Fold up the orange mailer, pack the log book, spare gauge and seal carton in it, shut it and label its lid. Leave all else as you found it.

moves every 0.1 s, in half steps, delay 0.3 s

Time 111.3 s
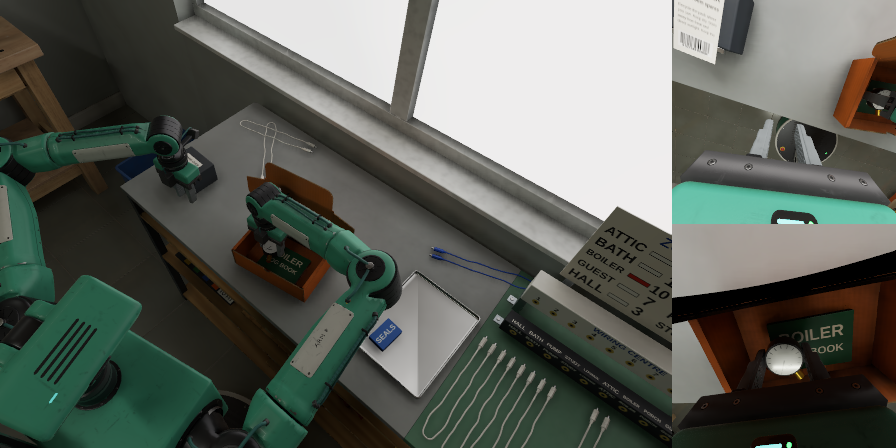C554 R462765420500600499585500447050e525689352 L407730438499600499584500446032e316685424

hold
hold
hold
hold
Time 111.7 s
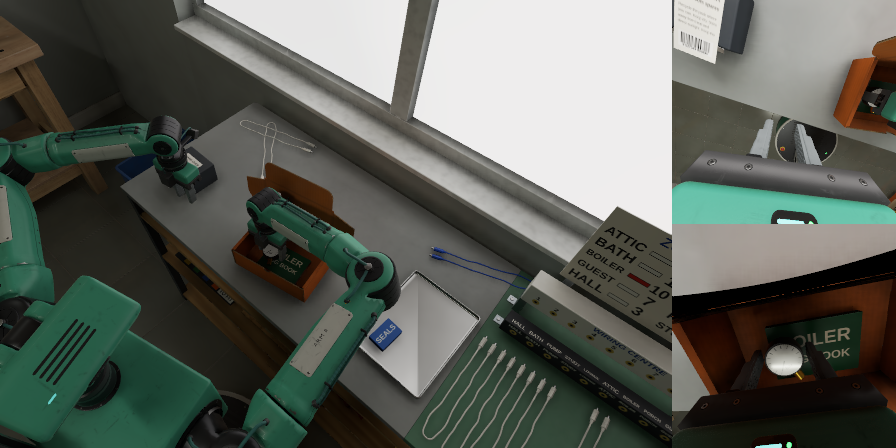C554 R462768419500600500585500447063e524692353 L407730438499600499584500446032e316685424

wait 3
R500498498
hold
hold
R500456498
R501414494
R506404481e511448479
R513416461
R530444437500504500500
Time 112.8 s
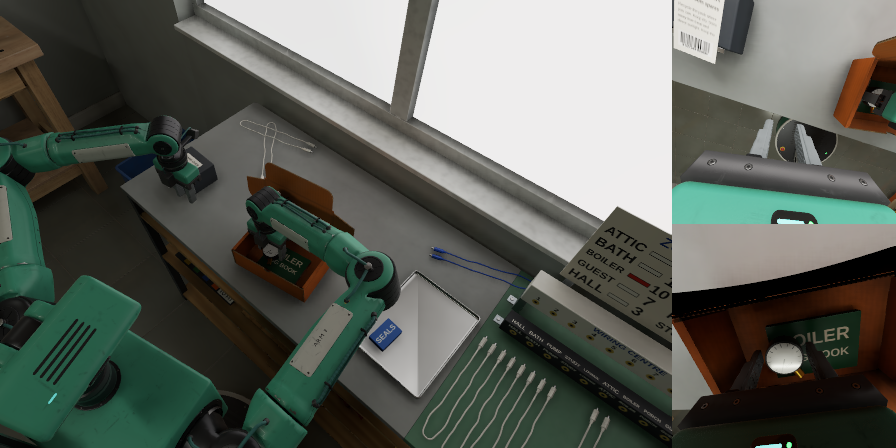C554 R462765420500600499585500447062e524690353 L407730438499600499584500446032e316685424

R548470421500508500500
R568488421500508500500e565490429
R581496431500508502500e565498423
R586500438498510502500e562508423
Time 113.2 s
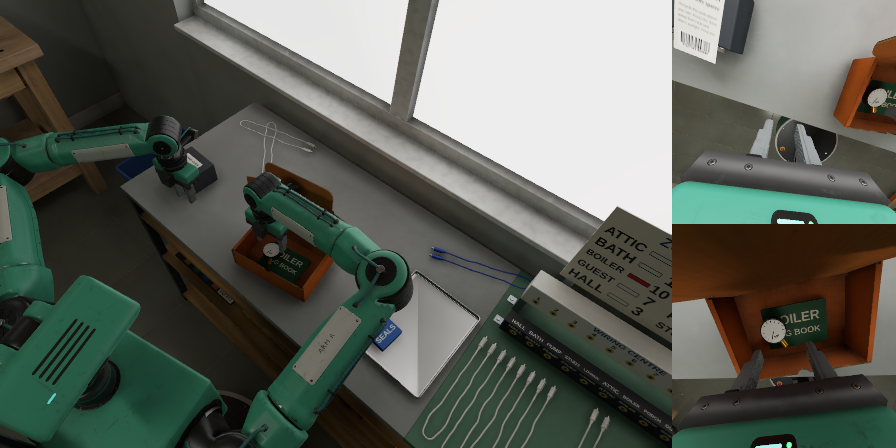C554 R465747412500600500584500446062e530680345 L407730438500600499584500446032e316685424

R588500440498510500500e556508420
R588500440500508500500e552508416
R586498438500508500500e549510411
R586498440498508500500e543512412
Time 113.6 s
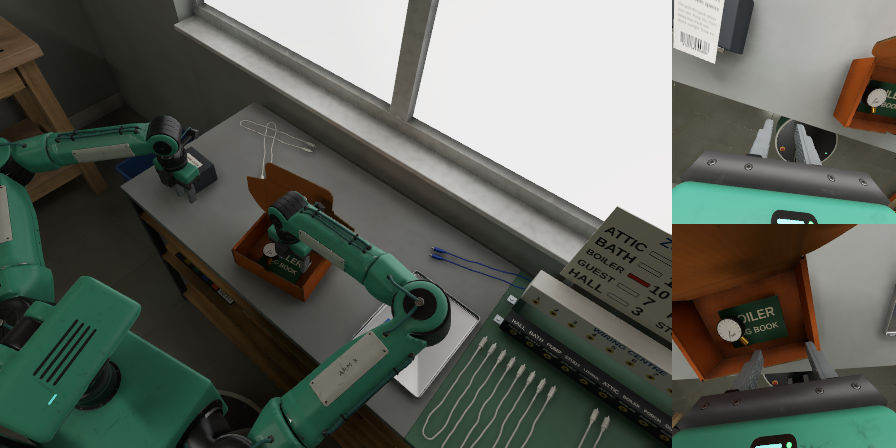C554 R482746396499600500580501441062e545679328 L407730438499600499584500446032e316685424

R585498442498508500500e537514412
R585498442500510498500e531516411
R588500440500510498500e527520409
R589506446500508500500e520522418
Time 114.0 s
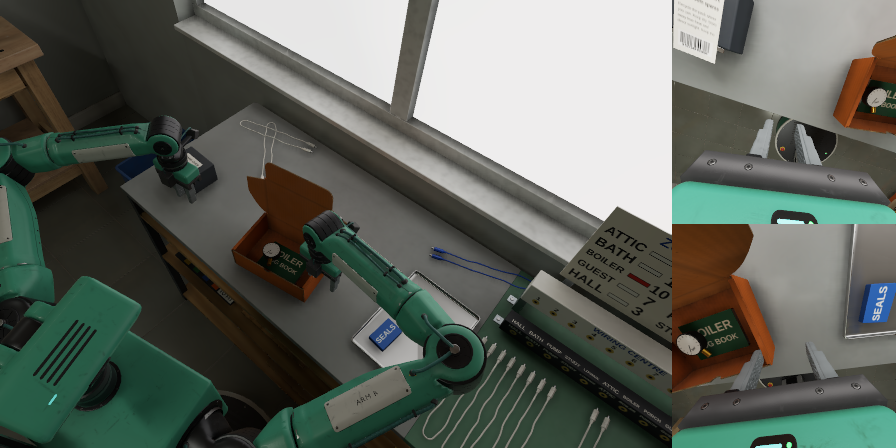C554 R501746383499600500576501436062e556681307 L407730438499600499584500446032e316685424

R588516452498508500500e515524427
R584534458498508500500e512528435
R575550459500508500500
R565562457500508498500
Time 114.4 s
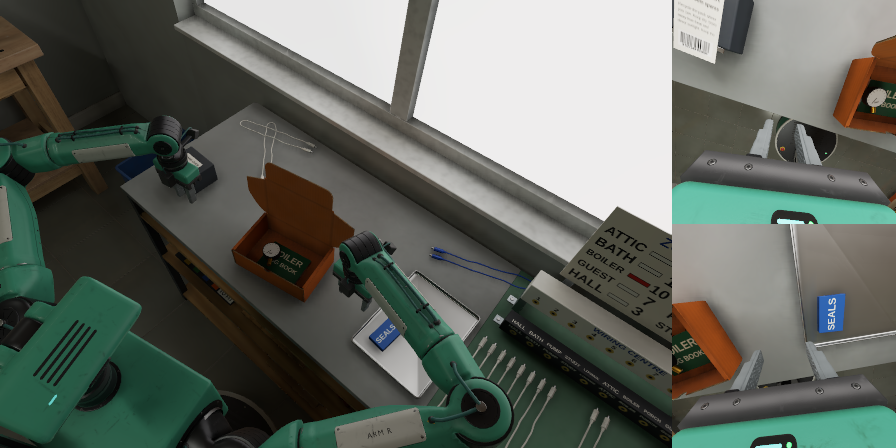C554 R521746371499600501572501431062e562685286 L407730438499600499584500446032e316685424

R555566458500506498500
R531542474
hold
hold
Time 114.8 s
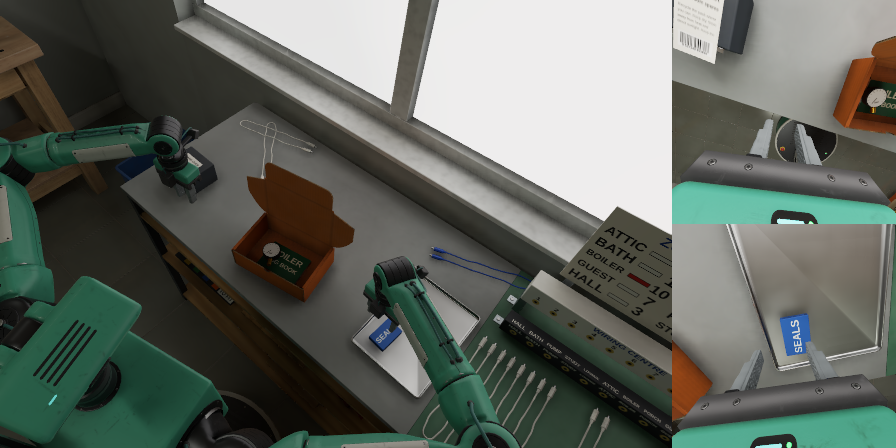C554 R539757361499600500567500426062e564692272 L407730438499600499584500446032e316685424

hold
hold
hold
hold
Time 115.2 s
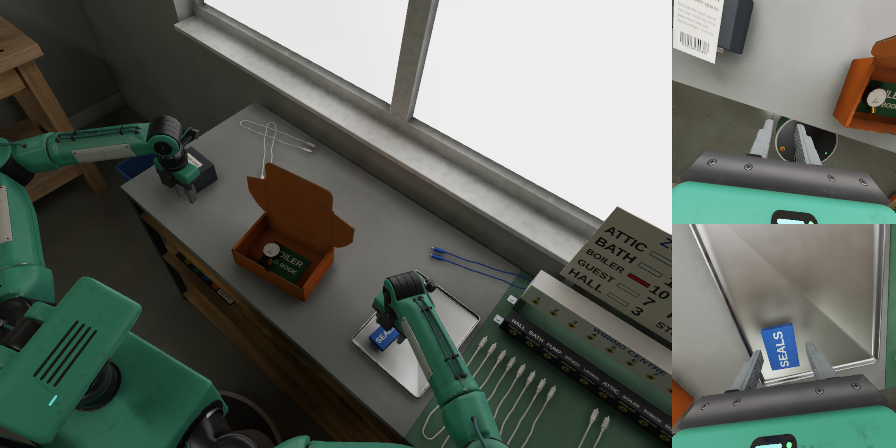C554 R543763358500600500567500425062e564695268 L407730438499600499584500446032e316685424

hold
R498498502
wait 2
R498498498
hold
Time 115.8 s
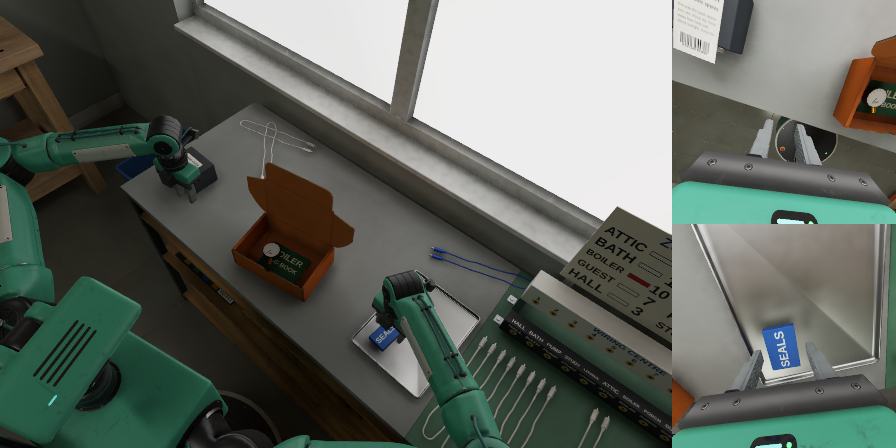C554 R543762359500600500567500425062e564695268 L407730438499600499584500446032e316685424

R496502498
R492520497500498500500
R488540497
R490540497500498500500
R496528500e501504508
R498514500e499496510
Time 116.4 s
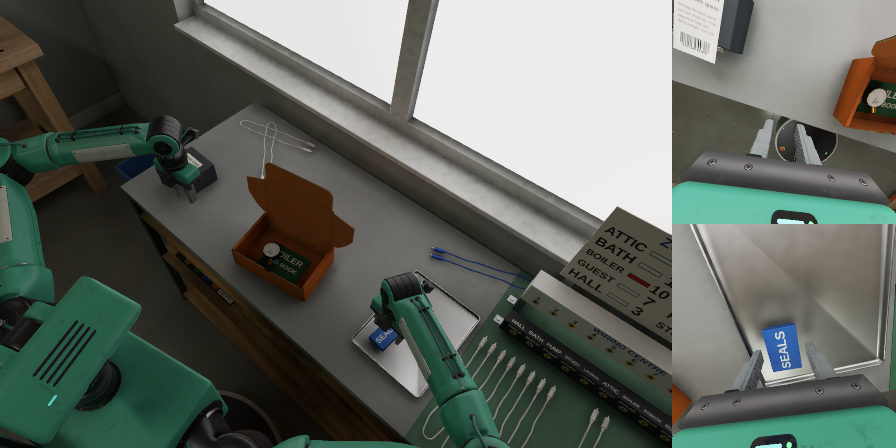C554 R542766358500600500567500426062e564696269 L407730438499600499584500446032e316685424

Re499496506
R498502498500500500497
hold
R500502498498500500497
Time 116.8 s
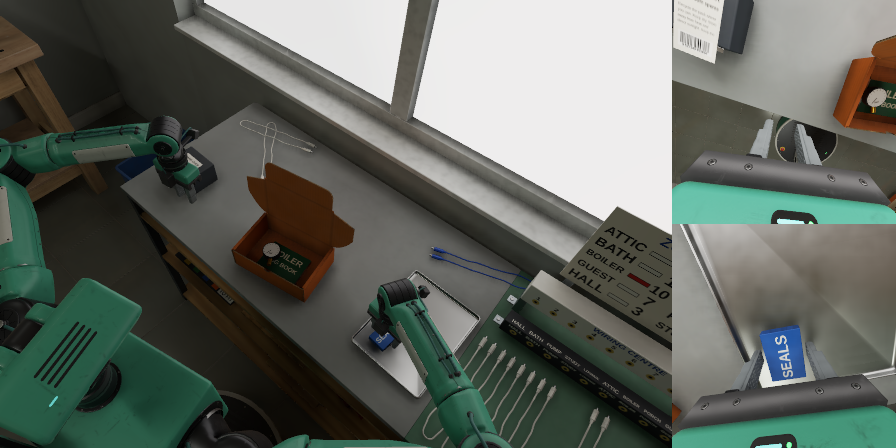C554 R541771358500600500568500426062e564697270 L407730438499600499584500446032e316686424

hold
R500502496500500500497
hold
R498502498500500500497
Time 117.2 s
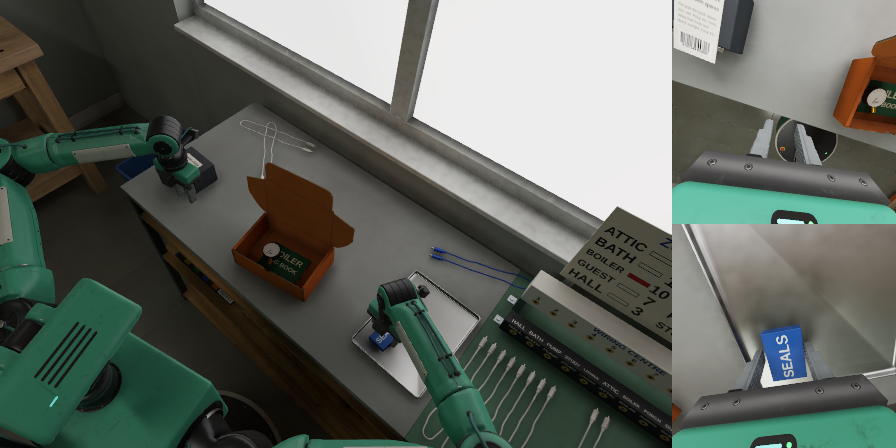C554 R541771359500600500568500427057e564697270 L407730438499600499584500446032e316686424

hold
R498502498498500500497
hold
R500502498500500500497
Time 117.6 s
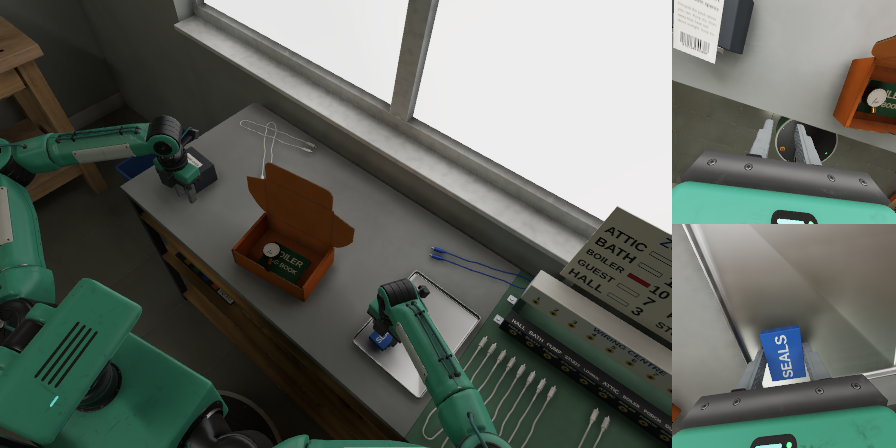C554 R541771358500600501568501427051e564697270 L407730438499600499584500446032e316686424

hold
R500502498500502500497
R500502498498502500497
hold
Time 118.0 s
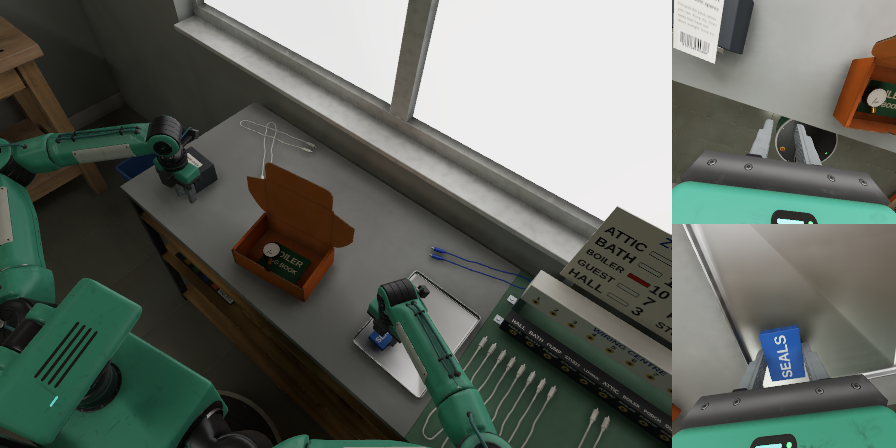C554 R541771359500600501568501427049e564697270 L407730438499600499584500446032e316686424

R498502498500500500497
hold
R498502498500500500497
R498476498
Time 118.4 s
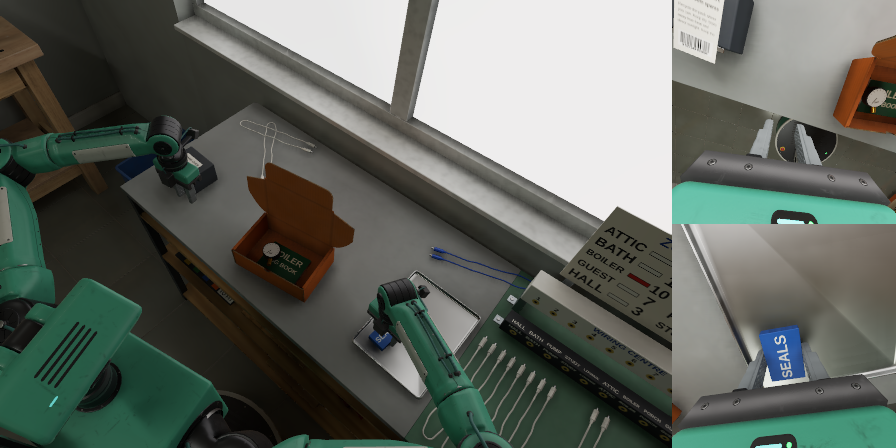C554 R541771359500600500568500426049e564697270 L407730438499600499584500446032e316686424

R498432498498498500500
R489404509500494500500
R469406525500490500500
R449426542500490500500e495460560
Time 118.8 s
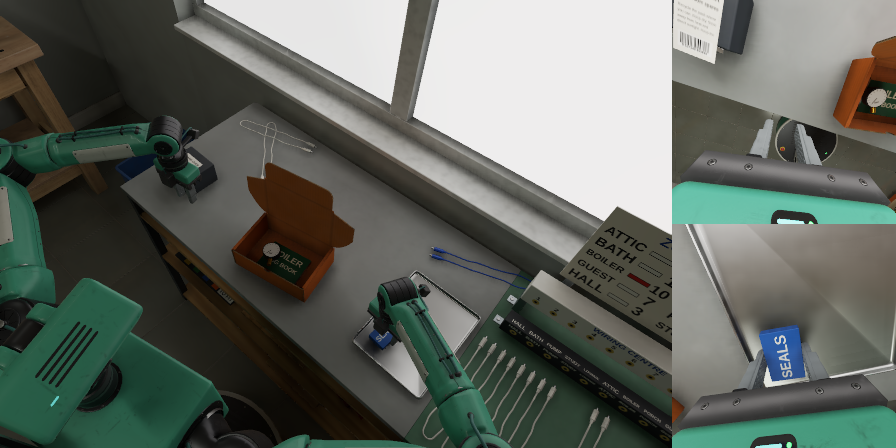C554 R541767358500600500568500426049e564696269 L407730438499600499584500446032e316686424

R431450556500490500500
R422472563500490500500
R418484567500490500500
R418492567500490500500e476478604
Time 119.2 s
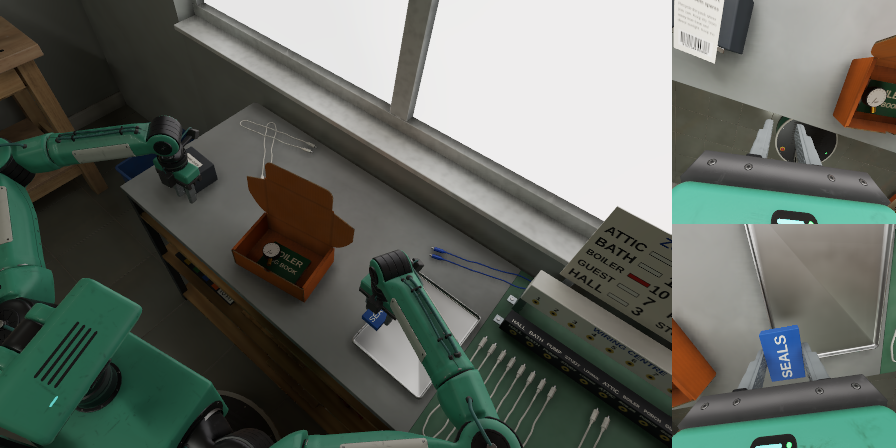C554 R533749366500600500573500431049e564690275 L407730438499600499584500446032e316685424

R418498565500490500500e470480603
R418502565502488500500e466488599
R416502567502488500500e462494596
R418502565500490500500e456496596
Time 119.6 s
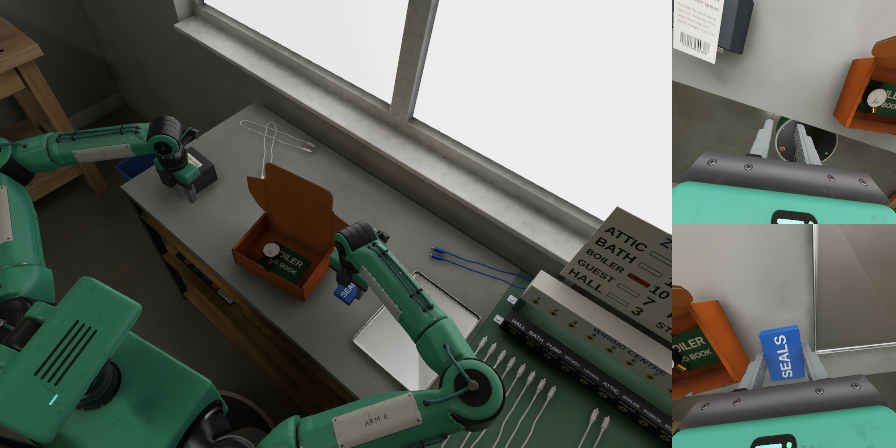C554 R514746380500600499578500437049e560684296 L407730438499600499584500446032e316685424

R418504565500490500500e451496593
R418504567502492500500
R418502565502494500500
R436502549502496500500
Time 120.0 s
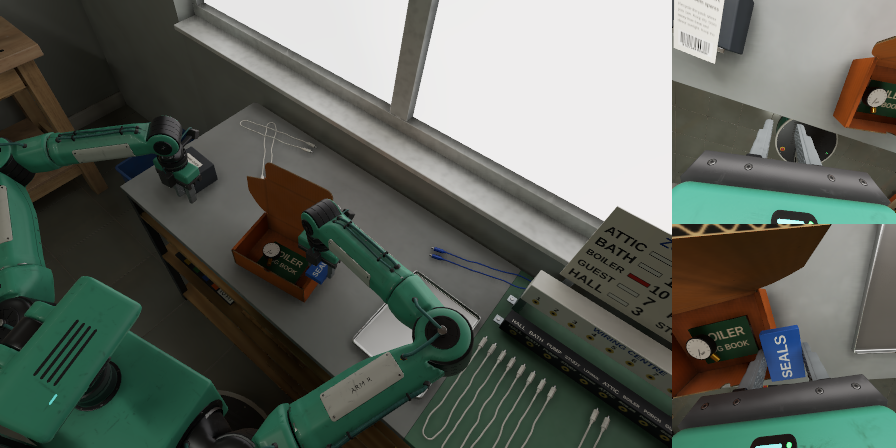C554 R496747396500600499583499444049e551681318 L407730438499600499584500446032e316685424

R471500521
hold
hold
hold
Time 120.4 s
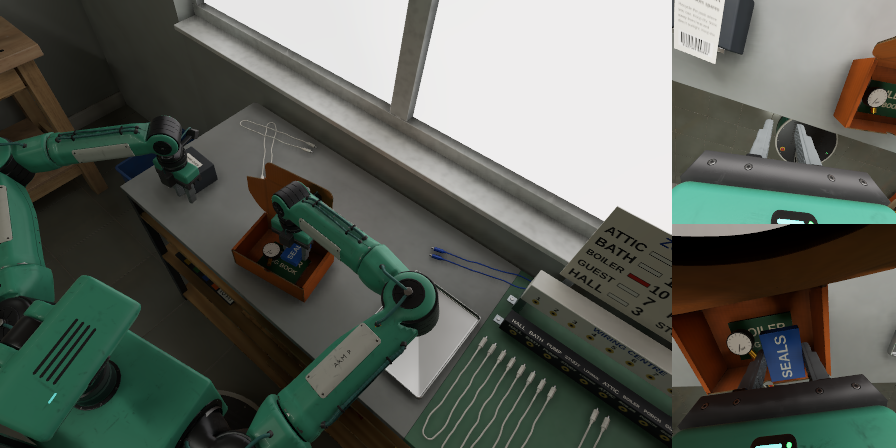C554 R480748408500600499585499448049e540682336 L407730438499600499584500446032e316685424

hold
hold
R500498498
hold
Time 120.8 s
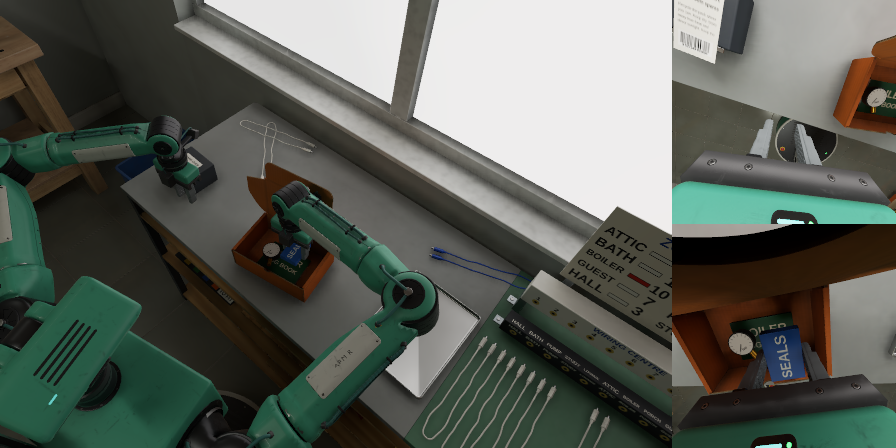C554 R481748408500600500585500447049e539682336 L407730438499600499584500446032e316685424

R502500496
hold
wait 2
R498532496e499512506
R498564496e501532510
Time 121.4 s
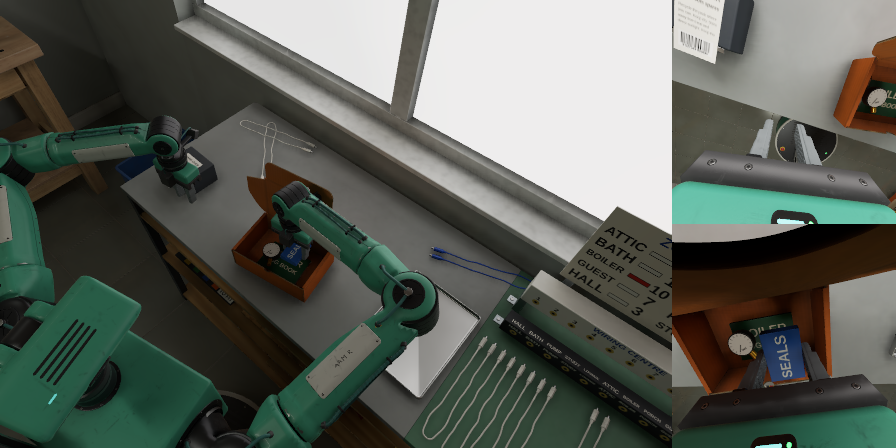C554 R481748408500600500585500447049e540682336 L407730438499600499584500446032e316685424

R500572496e498538514
R500564496e501534508
R498548496e499526508
R498532496
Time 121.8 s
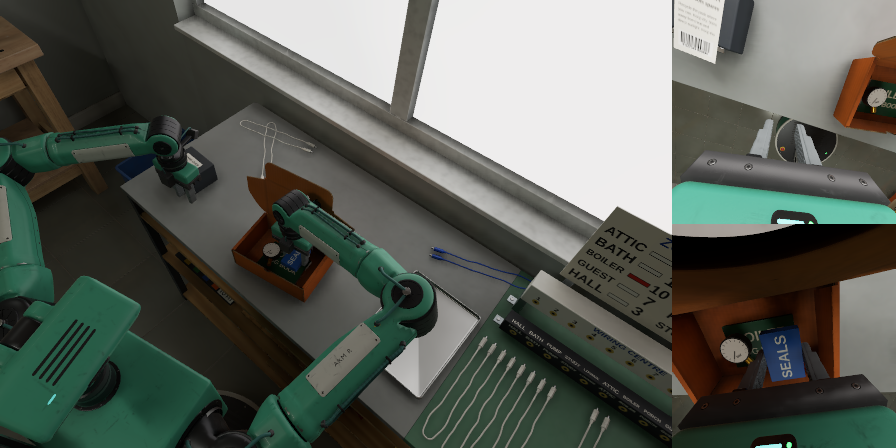C554 R481758408500600500585500447049e540685337 L407730438499600499584500446032e316685424

R500516498
R500504498500500500512
hold
hold
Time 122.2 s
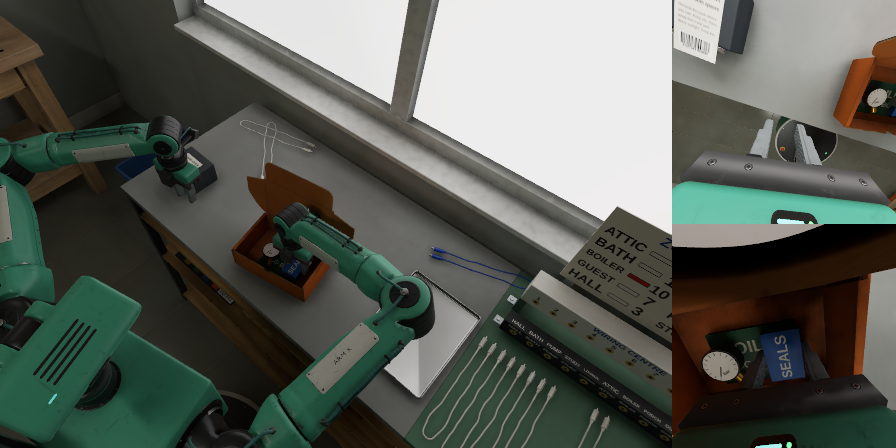C554 R480768407500600500585500447049e540690338 L407730438499600499584500446032e316685424

hold
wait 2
R499456494
R497412490
R500396486500494500500e502450482
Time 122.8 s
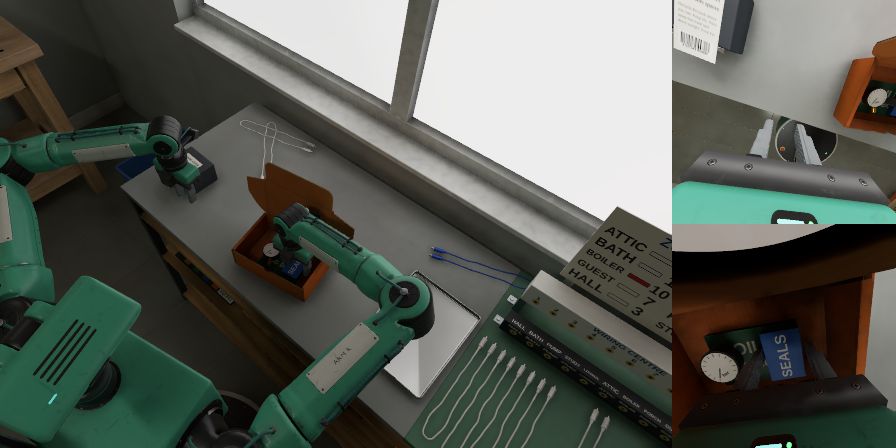C554 R480768407500600500585500447061e540691339 L407730438499600499584500446032e316685424

R504400480500486500497e505450476 L506494499500502498513
R515406472500480502500e514460465 L533486508500512500500
R529414461498476502500 L563474515500524500500
R543422457498474502497 L579468517500530500500
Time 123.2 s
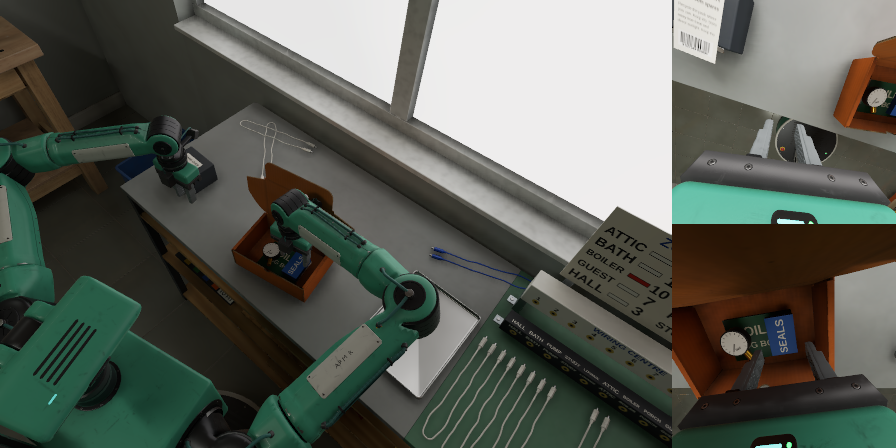C554 R480750405500600500587500450061e540683336 L407730438500600499584500446033e316685424

R553426460500474502500 L578468519500532500500
R568434474500474500497 L574470519500532500500
R578444491498474500500e519490460 L572470519502530500500
R584452508498476500497 L570472520502528498500
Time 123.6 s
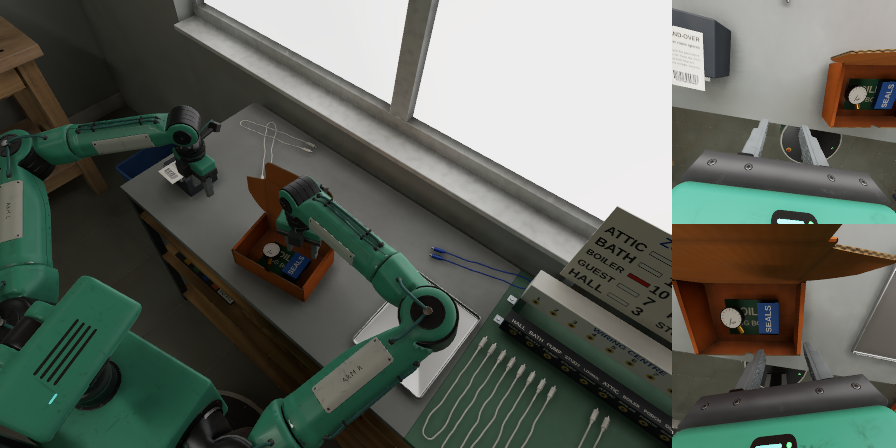C554 R488731398499600500595501467055e545676326 L421724442500600498573499432045e327683427

R586458518498476500500 L566474518500526498500
R580470538498478500497 L551480514500520500500
R567480550500482500500 L533484508500514500500e542488499
R536490534 L516490504500508498500
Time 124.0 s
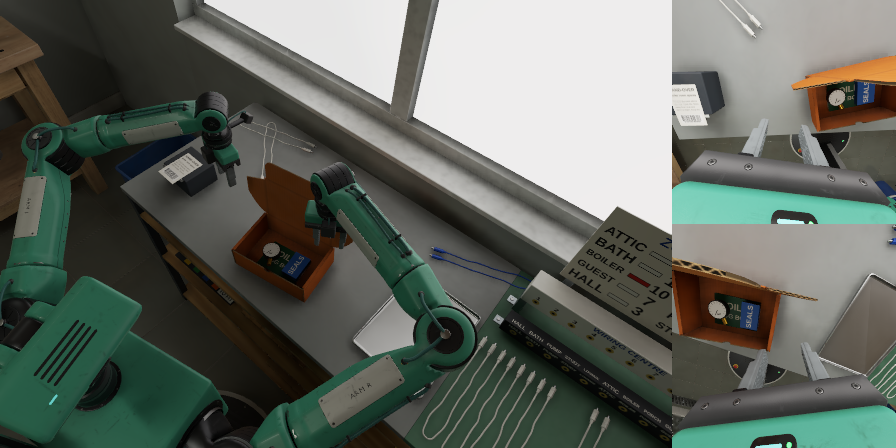C554 R505720397499600499599501486049e550674316 L437718447500600499556499417045e345679430

R509496509500498498500
L496498498
hold
R498500500
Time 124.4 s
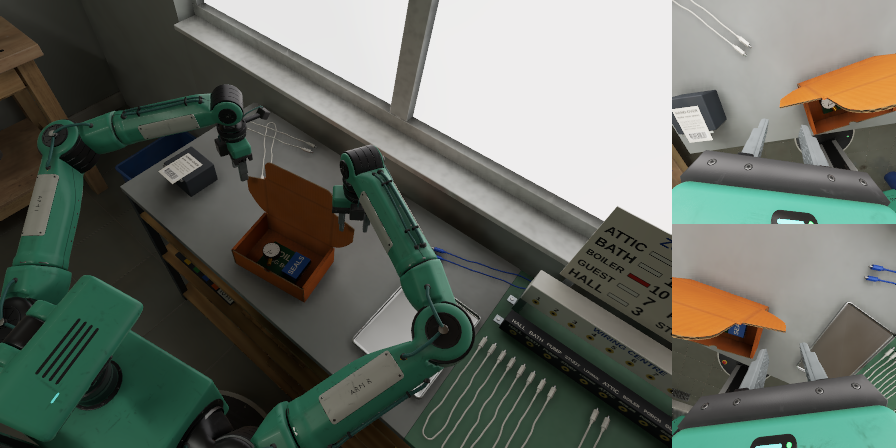C554 R517716405498600498600502497046e549675318 L444716449500600498547498412045e354677430

hold
hold
hold
R496498498
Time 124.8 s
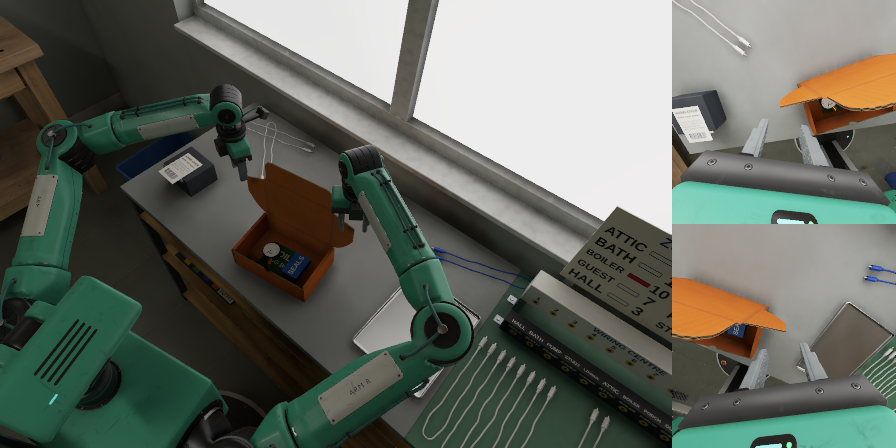C554 R517716405499600498600501497046e549674318 L444716448500600498547499412045e354677430

hold
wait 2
R495524509498500502500 L508524503500500502500
R494548517 L515550508498500504500
R498546518498498502500e493518521 L517550510496500504500
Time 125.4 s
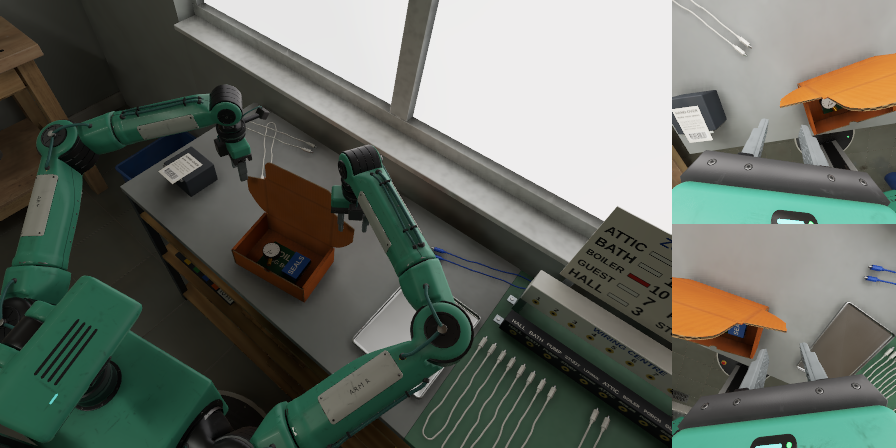C554 R517716405499600498600501497046e549674318 L444716448500600498548499412045e353677430

R497530512 L512532503498500502500
R484510502500500500500 L510512487
R474500497 L509500477
R475496493 L503498474
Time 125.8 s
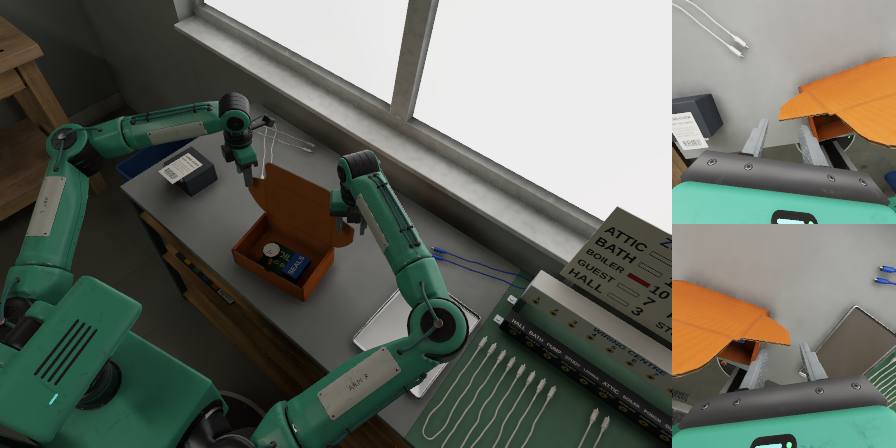C554 R516724408498600496600502497046e548678322 L446724450498600496548498412045e357681431

R479498487500500500494 L497498475500500500495
R480498482 L493496473
R475496477500500502487 L494496467500500500492e492496499
R466496480502498502500 L497496461e496490498
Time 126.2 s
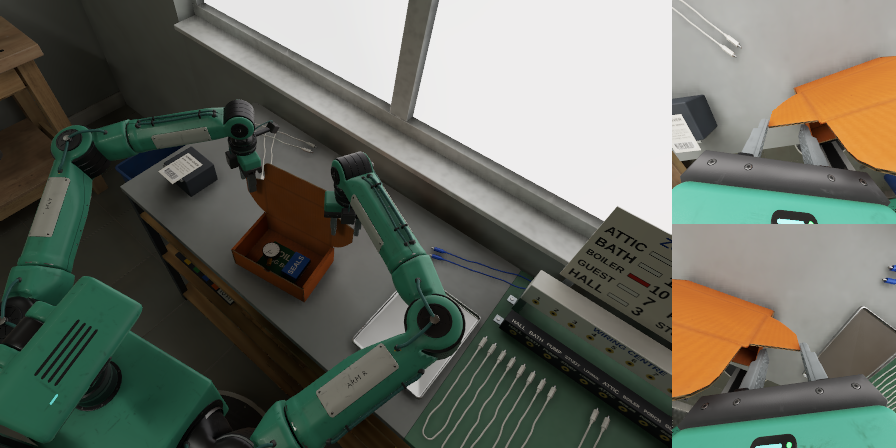C554 R512726408498600496600502497047e547678323 L448726447497600497548498412046e358682431

R466498484502500502494 L502496462498500498493
R471498489500510502500 L504496468498490498500
R472496495500522500500 L507498473498478500500
R468496498500530500500e488488513 L513496473500470500500
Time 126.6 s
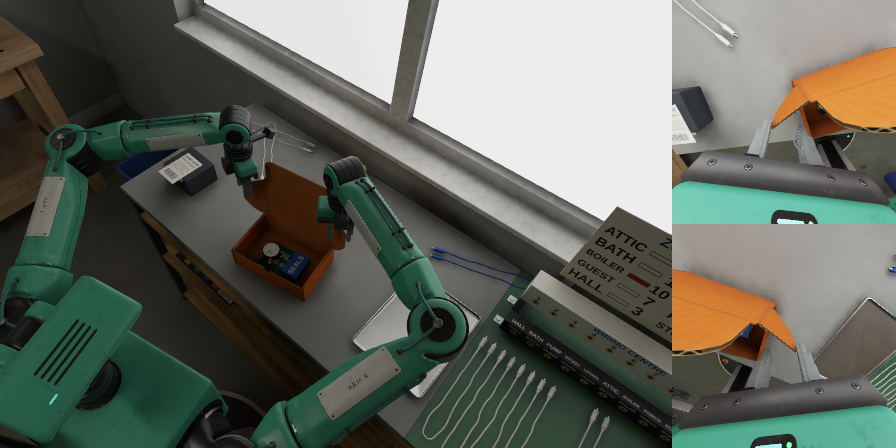C554 R508725404498600496600502497036e548677321 L446726441496600497549499413036e356681431

R466496502500534500500 L518496470500466500500
R465496506500536498500 L522498470500464500500
R467496510500536498500 L523498475500464500500
R470496513500536498500 L524498481502464500500
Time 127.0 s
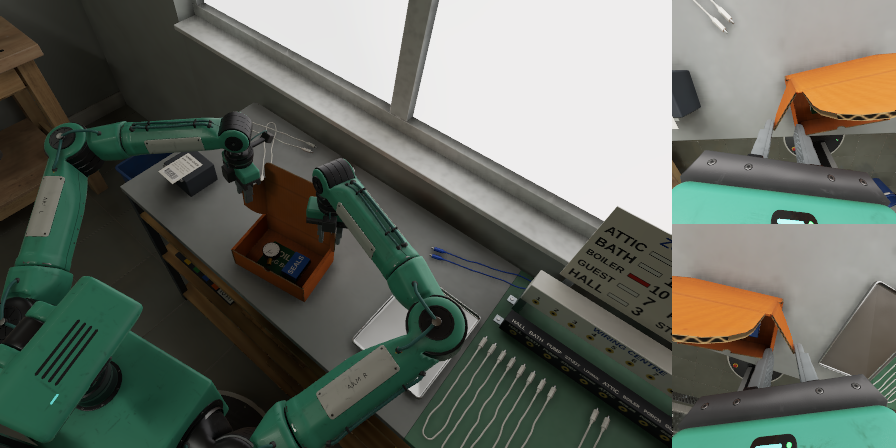C554 R502725402498600496598502482031e547676322 L448726435497600496561499421030e356680431

R478498512500534500481 L522498486500468502482
R495498505498520502500 L506498497498480504500
R512498497494506503481 L493498507494494503481
R515498492 L487498511
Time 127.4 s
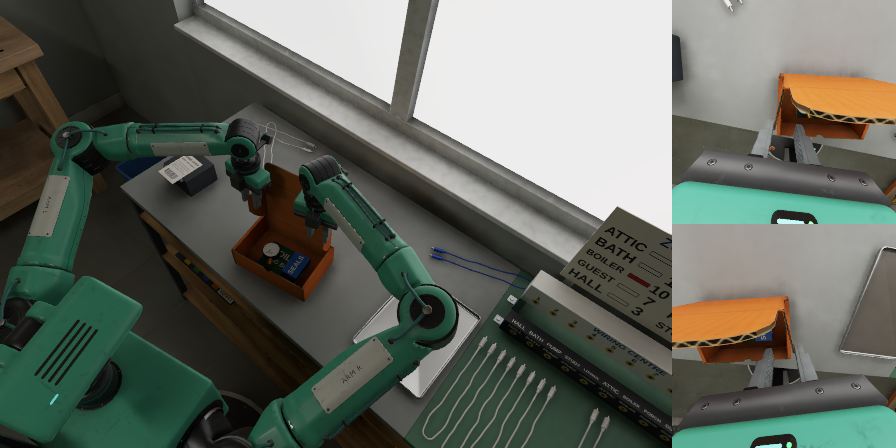C554 R495725405498600496590500456031e544673326 L453725430497600496580500441030e361678430

R511500493 L489500507
L494500501
R500502496502500498500 L496502498502500498500e498496500
R491508487513500491500 L491508487515500492500
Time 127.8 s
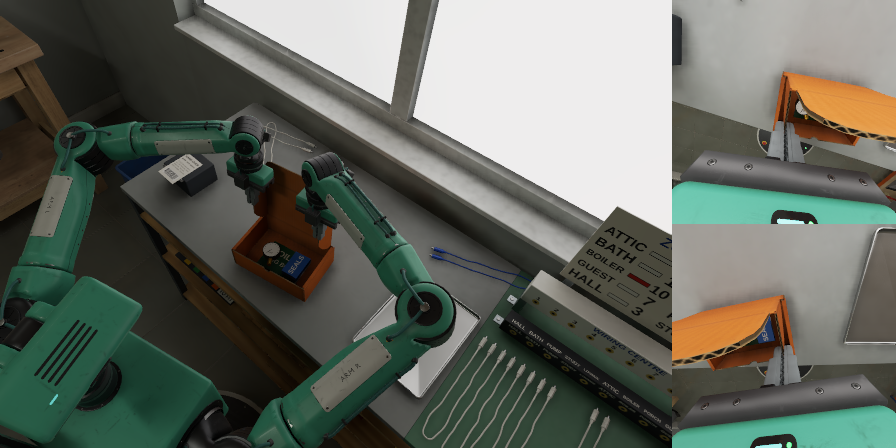C554 R496725405496600493585500447002e544674327 L452725431495600493585500448002e362678430

R485516474526500485500e514484467 L483516476526500485500
R482522468530500481500e516488464 L479522469530500481500
R481524470531500479500e513494471 L481524470531500479500
R483526474533500480500e511494475 L485526474531500479500
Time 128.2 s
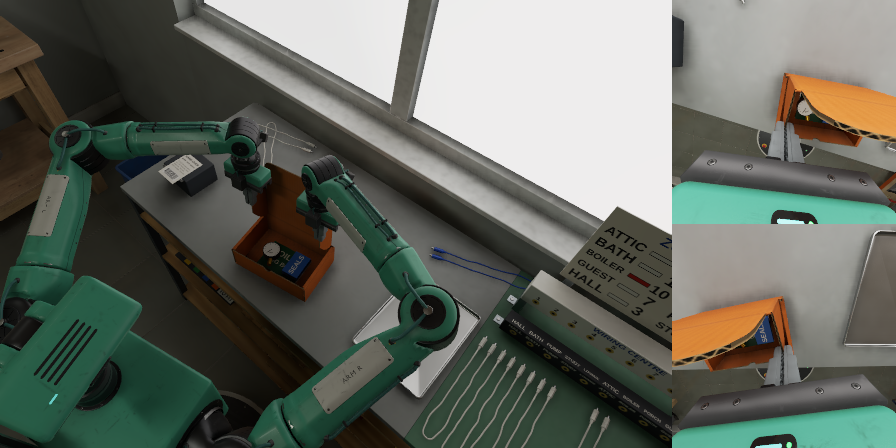C554 R496726404499600498585500448002e545673324 L451726430498600498585501448002e359677430

R485526476532500482500 L485528476532500482500
R487528476530500481500 L487530476532498482500
R488532478530500481500 L486532478530498481500
R488532480530500481500 L486534480530500481500
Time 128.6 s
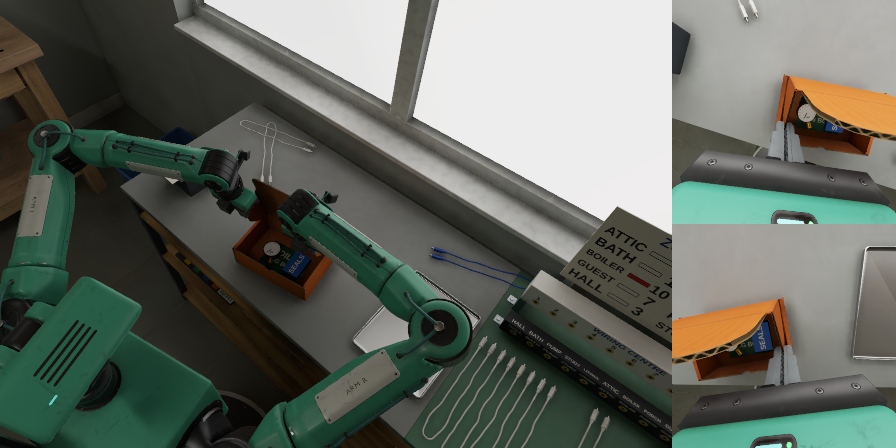C554 R493731397514596522585500448002e548671317 L447732424513597522585500448002e348677430

R488534482531500479500 L488536482530500481500
R490534485531500479500 L492536485530500481500e507522507
R491532489528500483500 L493534487528500483500e513524508
R495518493517500490500 L495522491515500490500e509518505
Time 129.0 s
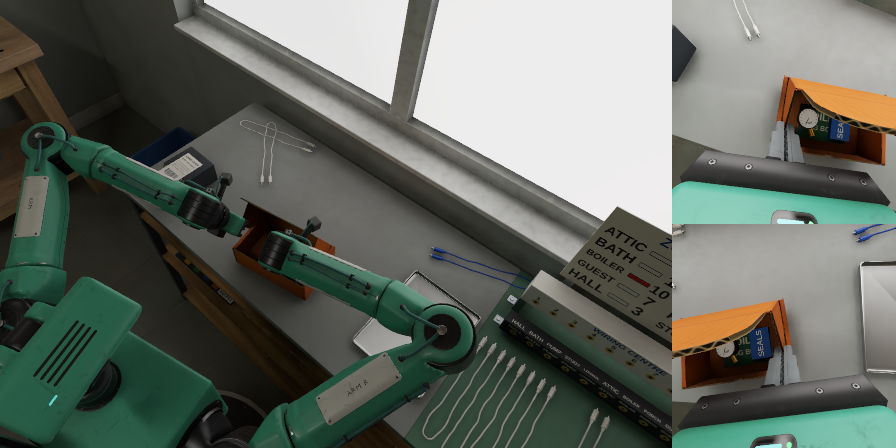C554 R490738393527585545585500448002e549671315 L445739420527585545586500448002e344679430

hold
R498498498
hold
R498498498500500500514
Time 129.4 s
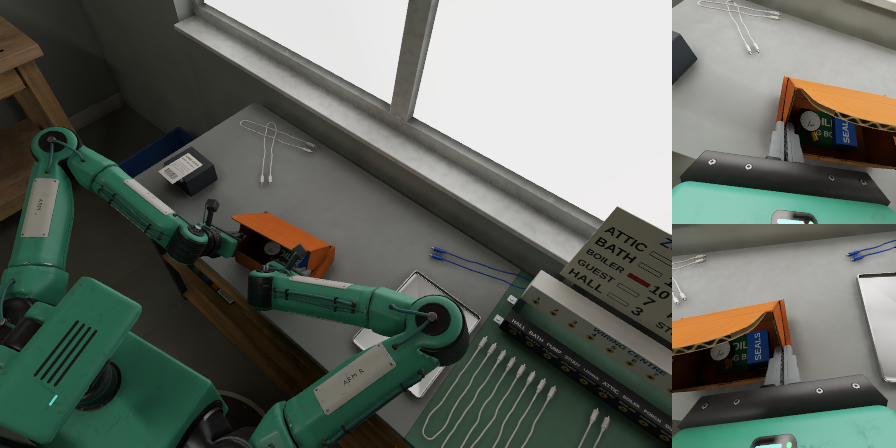C554 R488745391537570561585500448002e548675321 L443745418537570561586500448002e346684431

hold
hold
hold
R498494496
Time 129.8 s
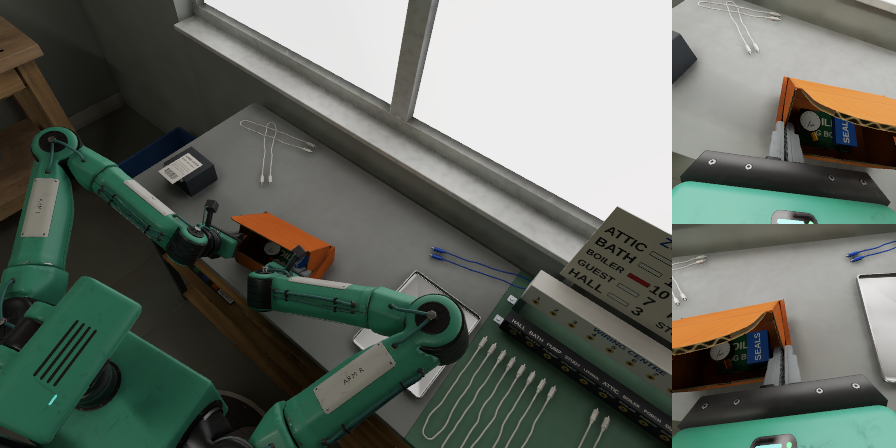C554 R488745390537570561585500448013e548675321 L443745418537570561585500448002e346684431

R487472476e495478493
R479450455498498502500e497464477
R504458448493486505500e531480423
R536480450491474511500
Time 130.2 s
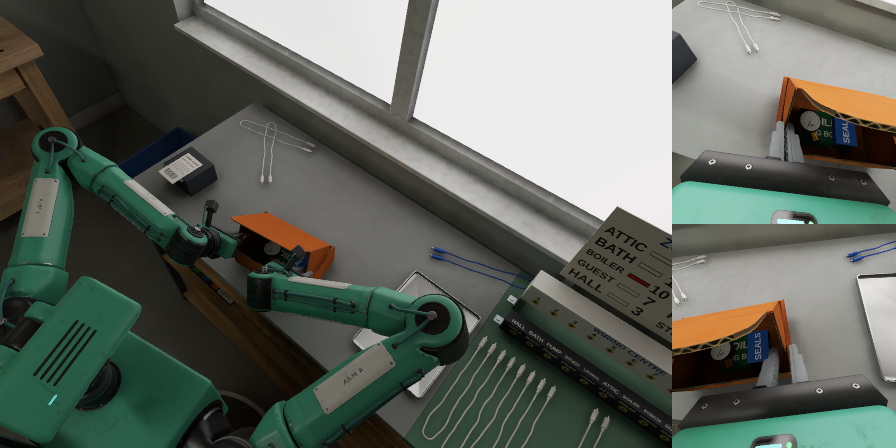C554 R488744389537570561585500448016e548675321 L443745417537570561585500448002e346684431

R550494456488468515500
R548496465488468515500
R544494471488468513500
R541492475486468512500
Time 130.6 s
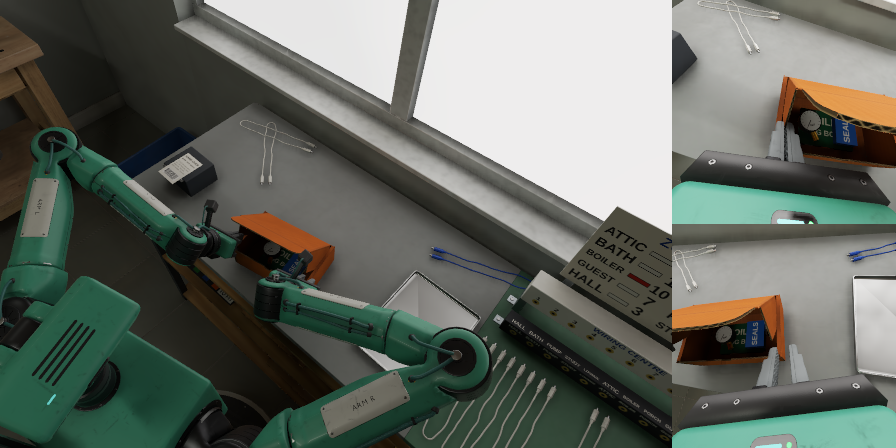C554 R491737379525575561592502460016e554671305 L443745417537570561585500448002e346684431

R542490489486468512500
R540486505488466513540
R527480525488466513540
R511480542488468513540e499490528
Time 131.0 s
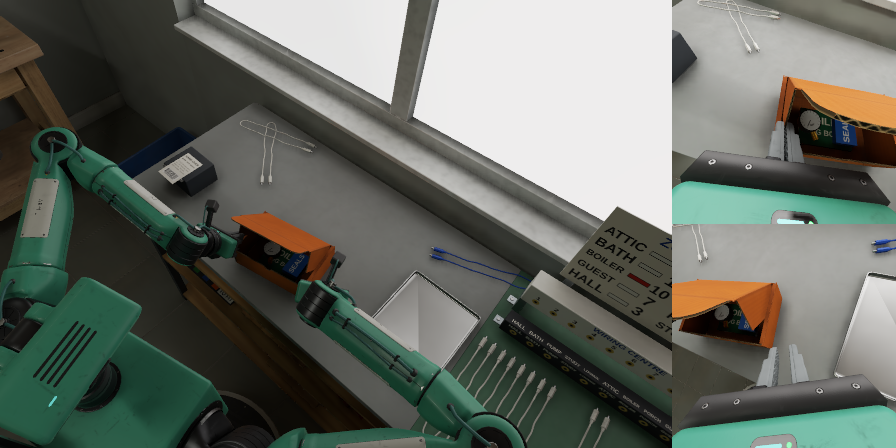C554 R501736373502582557598510483016e562681275 L443745417537571560586500448002e346684431

R500480550488468513540
R496480550488466513540
R496480550488466513522 L500500500500500500500
R496482550488468513500
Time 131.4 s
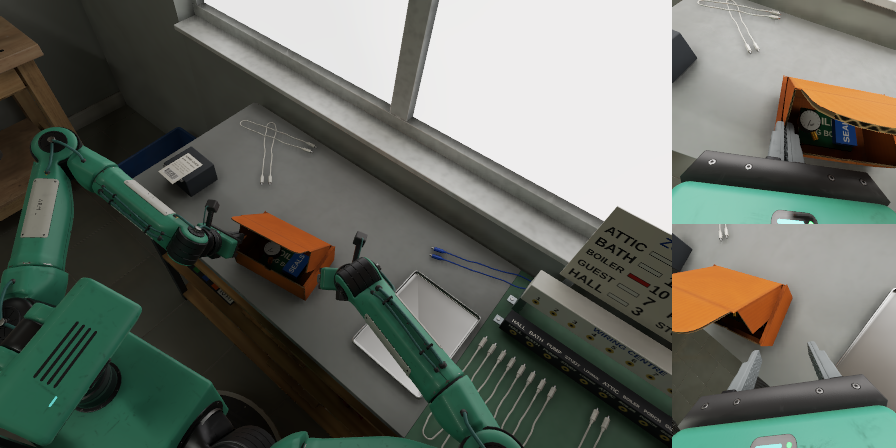C554 R507732380480586547598519506077e562683271 L443745417537571560586500448002e346684431

R492486549488468513500
R488490549488468513500
R482498550488468513500
R476506548488468513500e477510590
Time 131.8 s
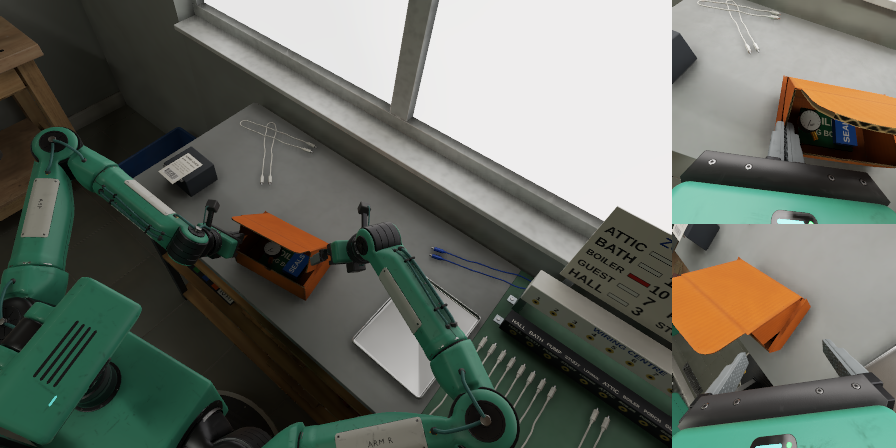C554 R506728391461587531591531528110e561682285 L443745417537571560586500448002e346684431

R471512543488468513500e473514589
R467514540488468513500e469520589
R465518538488468513500e465528589
R467518538488468513500e457526590
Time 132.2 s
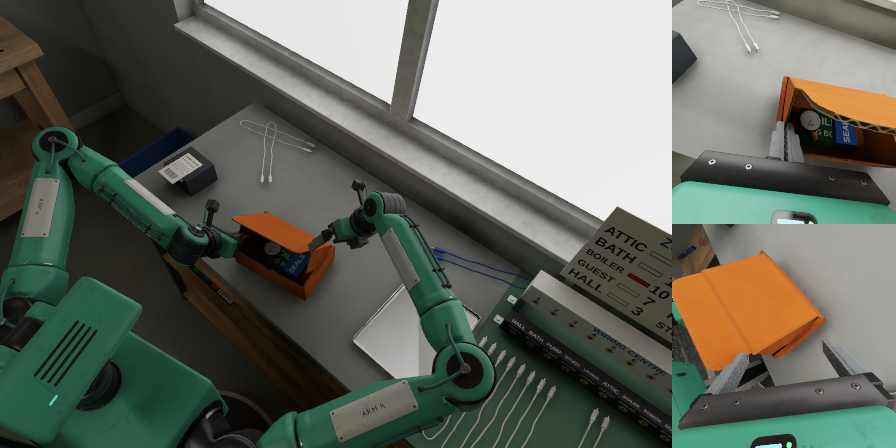C554 R502729402446584511577543546110e558684304 L443745417537571560585500448002e346684431

R467518538488468513500
R467516538490468513500
R469516537490470513500
R469518537488470513500 L498500498500500500514
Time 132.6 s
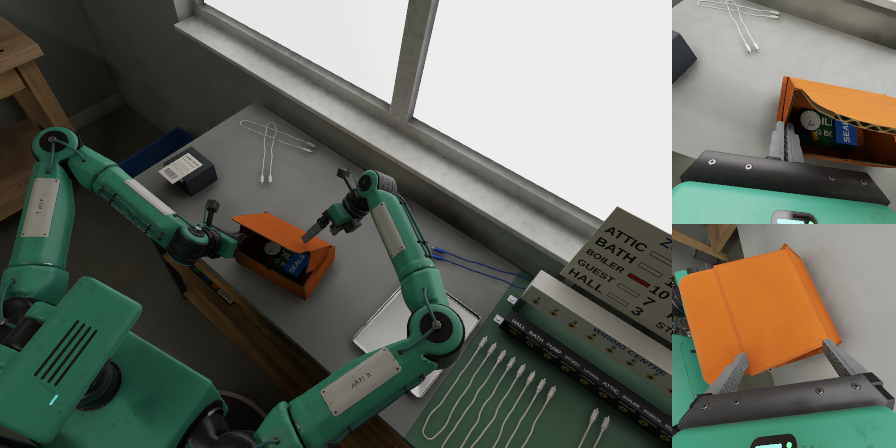C554 R495733411438578489559555559110e550689323 L443745417537571561585500448002e346684431

R464522528488468513500
R460526515491470511500
R462528500493484505500e460520534
R469526486498496500500 L499492494
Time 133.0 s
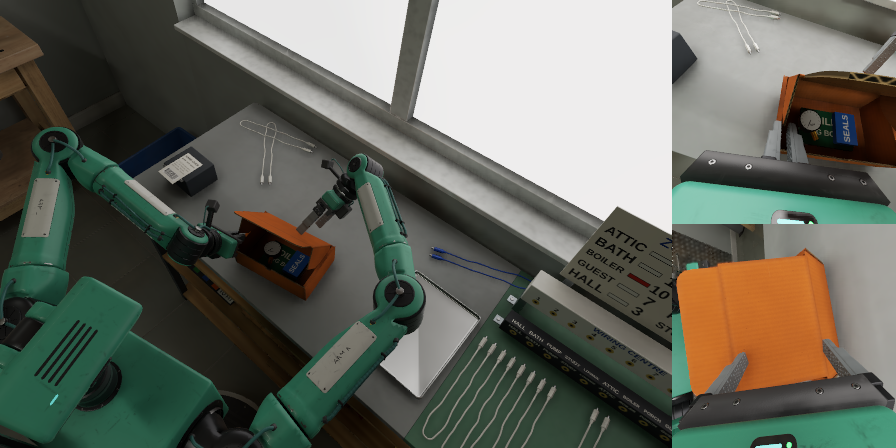C554 R488737420436569467537566566110e537696343 L443746417537571560585500448016e346684431

R484514486 L487470474
L473450458500502500500
L461458475496514504500
L454478501491528507500
